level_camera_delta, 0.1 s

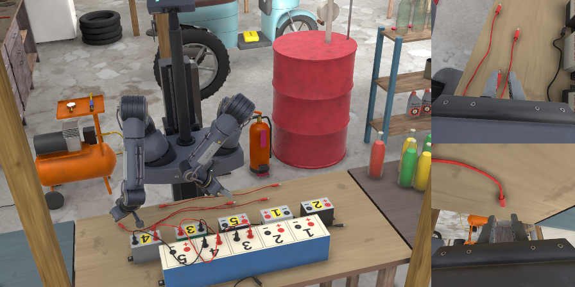R -441 1227 1465, -42 79 45, -72 1 -69, 28. L -16 1215 1570, 64 73 26, 41 -4 -91, 19. Base. Camera 1282, -3 53 85, 100 5 0

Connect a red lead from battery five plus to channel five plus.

R499510503502500503500 L502516506505505498500 B500500500
